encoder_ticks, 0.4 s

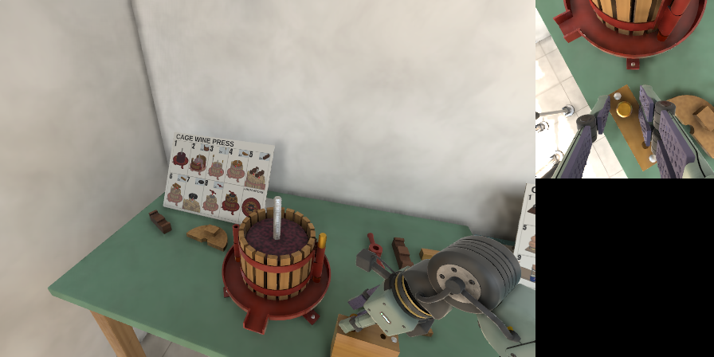R joints 93 83 -68 139 -72 84 -12, 553 -47 155, 22 38 -90, 86 -51 0, 35. Torso joints 611. Base. Camera 242 27 615, 82 26 -51, 30 -95 0
3101,2993,1271,3624,1223,3006,1914,35,611,0,0,2048

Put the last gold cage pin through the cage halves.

3101,2991,1266,3624,1218,3005,1913,0,611,0,0,2048
